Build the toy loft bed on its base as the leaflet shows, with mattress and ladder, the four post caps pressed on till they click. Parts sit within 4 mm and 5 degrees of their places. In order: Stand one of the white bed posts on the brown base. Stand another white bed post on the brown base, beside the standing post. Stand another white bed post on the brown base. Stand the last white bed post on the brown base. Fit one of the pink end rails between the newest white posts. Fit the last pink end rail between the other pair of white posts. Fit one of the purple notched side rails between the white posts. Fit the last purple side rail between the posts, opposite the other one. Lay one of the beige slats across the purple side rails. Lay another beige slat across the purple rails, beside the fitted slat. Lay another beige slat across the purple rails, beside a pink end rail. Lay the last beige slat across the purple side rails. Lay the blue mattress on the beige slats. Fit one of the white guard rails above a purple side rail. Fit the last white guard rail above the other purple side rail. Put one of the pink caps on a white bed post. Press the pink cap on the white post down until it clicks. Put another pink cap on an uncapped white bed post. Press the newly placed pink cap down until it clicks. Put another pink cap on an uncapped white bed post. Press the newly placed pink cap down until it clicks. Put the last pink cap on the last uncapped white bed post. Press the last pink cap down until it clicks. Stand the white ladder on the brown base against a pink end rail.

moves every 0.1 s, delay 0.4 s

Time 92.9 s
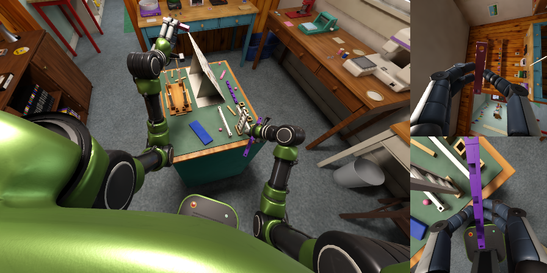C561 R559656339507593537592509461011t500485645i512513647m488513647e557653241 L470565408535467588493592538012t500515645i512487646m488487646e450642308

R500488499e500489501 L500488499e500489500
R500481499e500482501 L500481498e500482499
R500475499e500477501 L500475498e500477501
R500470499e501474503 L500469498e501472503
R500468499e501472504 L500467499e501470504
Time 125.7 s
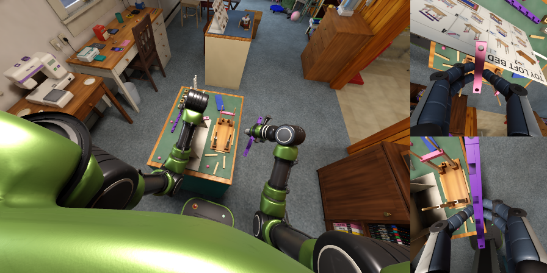C561 R559656339507593537592508461011t500485645i512514646m488513647e557653241 L493652365502600507495493600011t500514645i512486646m488486647e461651283

Ri500493498m500490496 L535533488499509499500
L522529492
L510519496500503499500
L504509497
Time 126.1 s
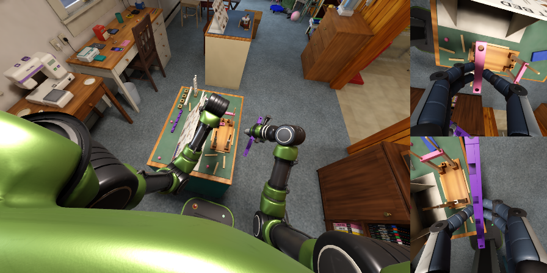C561 R559656339507593537592508461011t500485645i512514646m488513647e557653241 L515658360501600502515498599011t500514645i512486646m488486647e467649284

hold
L500500499500500499500
hold
hold
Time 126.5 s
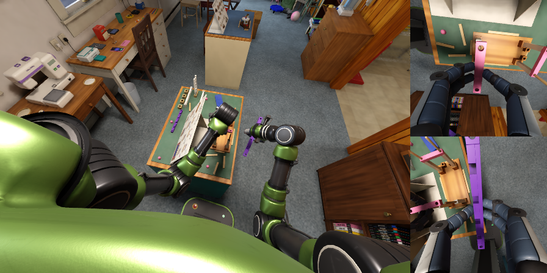C561 R559656339507593537592509461011t500485645i512514647m488513647e557653241 L524668357502600501523499597011t500514645i512486646m488486647e467650282

hold
Lt500492497m500509496
hold
hold
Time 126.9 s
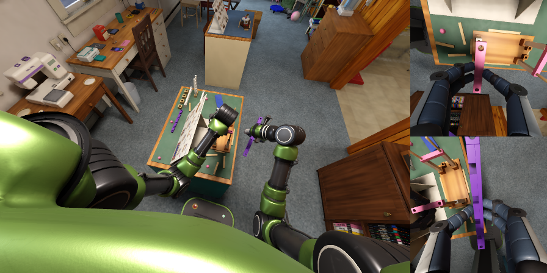C561 R559656339507593537592509461011t500485645i512514647m488513647e557653241 L525669357503600501524499597011t500514645i512486646m488486647e467650281

L500504498
L501509497500499500500
L501512497
L501511498
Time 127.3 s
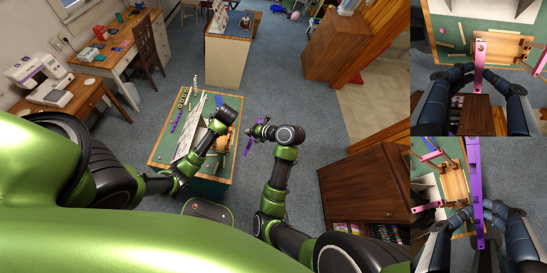C561 R559656339507593537592509461011t500485645i512514647m488513647e557653241 L525669357503600501524499597011t500515645i512486646m488487646e467650281

hold
hold
hold
hold
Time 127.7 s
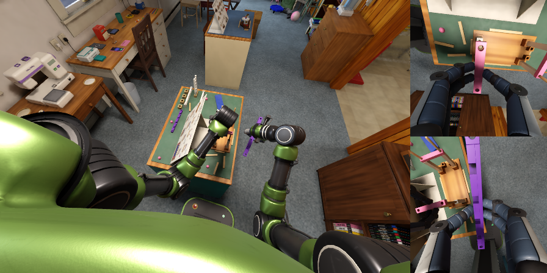C561 R559656339507593537592509461011t500485645i512514647m488513647e557653241 L525672357503600501523499597011t500515645i512486646m488487646e466650281

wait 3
L499507499
L499514499
L499521499
L499522500
L499523499
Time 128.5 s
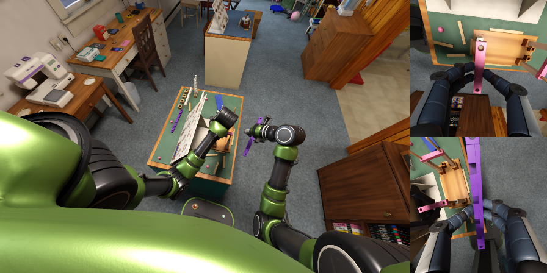C561 R559656339507593537592509461011t500485645i512514647m488513647e557653241 L526673357503600501523499597011t500515645i512486646m488487646e466650280

L499523499
L500523499
L500521499
L500518499
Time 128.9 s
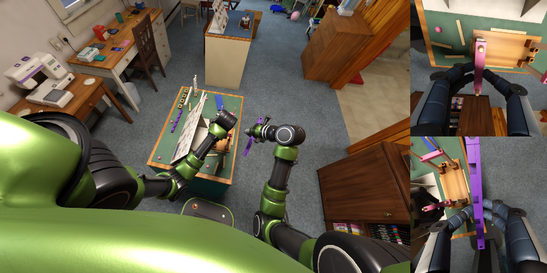C561 R559656339507593537592509461011t500485645i512514647m488513647e557653241 L526679357503600500523499597011t500515645i512486646m488487646e465651279

Rt500509497i500492497 L499514499
L499509499
hold
hold
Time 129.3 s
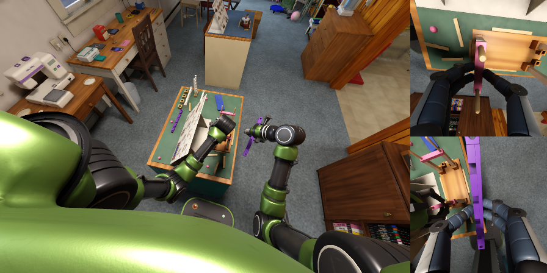C561 R559656339507593537592509461011t500485645i512514647m488513647e557653241 L526687357503600500523499597011t500515645i512486646m488487646e463651277

hold
Lt500496499i500503499m500504499
Lt500499500i500500501m500500501
Lt500501500i500498500m500498500
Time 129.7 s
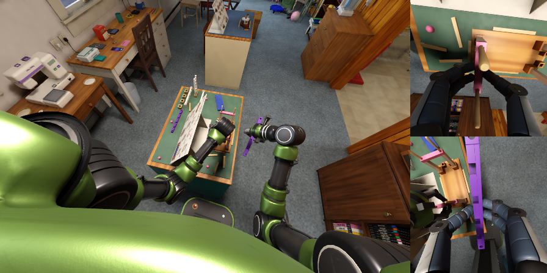C561 R559656339507593537592509461011t500485646i512513647m488513647e557653241 L526691357503600501523499597011t500515645i512486646m488487646e463652277

Lt500503500i500497500m500497500
Lt500504499i500496499m500497499
Lt500503500i500497500m500497500
Lt500503500i500497500m500497500
Lm500497500
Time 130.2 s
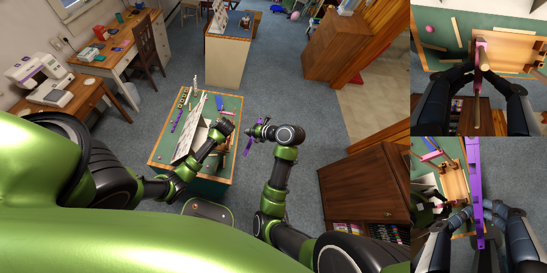C561 R559656340507593537592509461011t500485646i512513647m488513647e557653241 L526691357503600501523499597014t500516645i512485647m488485647e463652277

hold
hold
hold
L499488500
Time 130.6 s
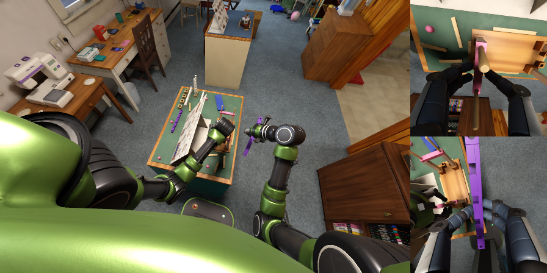C561 R559656339507593537592509461011t500485646i512513647m488513647e557653241 L526691357503600501523499597021t500520645i512482646m488482646e463652277

R499500500 L498476500t500505500i500495500m500495500
R495501508498499500500 L495462500500498500500
R490502518495497499500 L492454498500495501500
R484504533491496499500 L485446496500490502500
R479507544488494499500 L479442495500486503500
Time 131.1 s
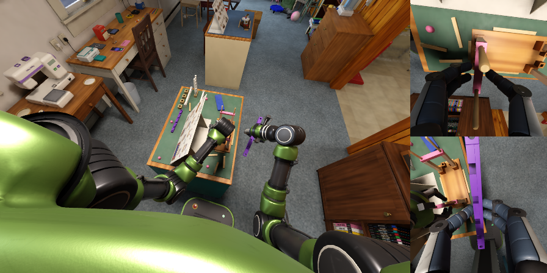C561 R559656339507593537592509461011t500485646i512513647m488513647e557653241 L525691357503600501523499597024t500521645i512480646m488480646e463652277

R476508552485493499500 L472442495500482504500
R475509555484492500500 L466445496500479504500
R474508556484492500500 L458453501500476504500
R475509555485492501500 L450462507500474503500
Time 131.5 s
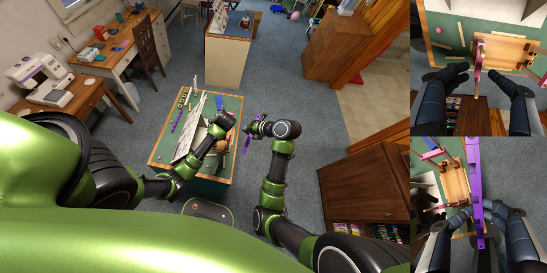C560 R557657345507594533593506463011t500485646i512513647m488513647e557652248 L523676357502600501518499598033t500526645i512476646m488475646e465651279

R477510549486493501500 L442475514499474501500
R480513542489494501500 L438486518499474500500
R486517529493496501500 L436497522498476499500
R491518517496497500500 L437504523498477499500
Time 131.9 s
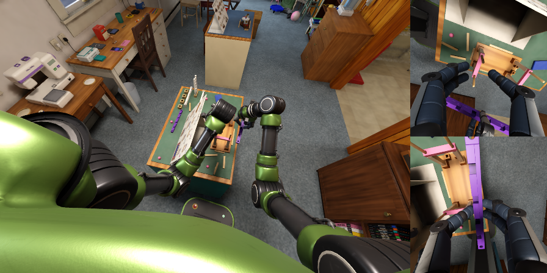C561 R549661363505599515595499470011t500485646i512513647m488513647e557644271 L512658356498600502495498600034t500526645i512475646m488475646e467650282

R497514506 L439512525498478498500
R499507501 L442518525499478499500
L445526526499478499500
L449532527500479500500
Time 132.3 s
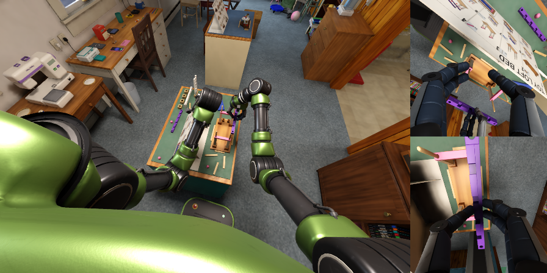C561 R542665377504600500597496478011t500485646i512513647m488513647e555631289 L493652361498600500466500594034t500526645i512475646m488475646e465649286

L453538527500479500500
L457543526501480501500
L461547525501481501500
L465550524501481501500
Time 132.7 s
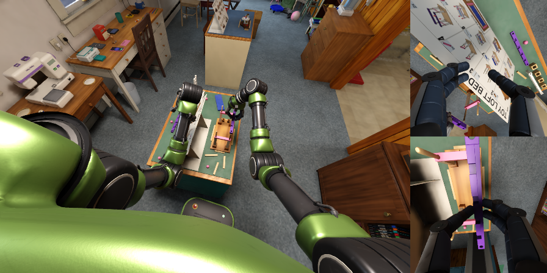C561 R541669379504600499598496479011t500485646i512513647m488513647e555630291 L473657370501600497443503582034t500526645i512475646m488475646e459649289

L468552524501482501500
L470554524502482501500
L473556523502483501500
L475556522502483501500
